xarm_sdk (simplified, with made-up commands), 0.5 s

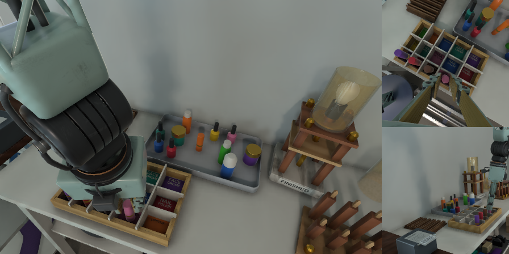R 629 -12 91, 13 17 -98, 84 -54 2, 31. Base. Camera 556 -288 589, 50 55 -67, 79 -61 9
arm.set_servo_cartesian([628.7, -12.0, 90.9, 179.0, -12.2, 57.7])
arm.set_gripper_position(148)
base.move(0.0, 0.0, 0.0)

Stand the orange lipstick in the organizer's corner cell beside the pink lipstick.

arm.set_servo_cartesian([655.0, -3.7, 155.2, 179.0, -11.1, 56.8])
base.move(0.1, -0.1, 0.0)
